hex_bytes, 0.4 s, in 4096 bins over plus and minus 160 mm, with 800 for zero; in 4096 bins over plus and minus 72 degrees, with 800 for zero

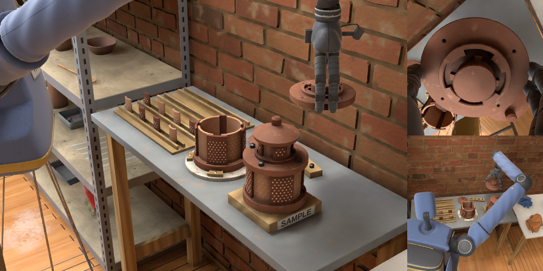R 278 537 1299, 1 100 1, -10 1 -100, 152, tips 0 -89 177, 15 85 178, -15 86 178. Base. Camera 826, -1 45 89, 100 3 0

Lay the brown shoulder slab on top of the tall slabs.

4A264774A80080080018E800800800800800800800800800800800800
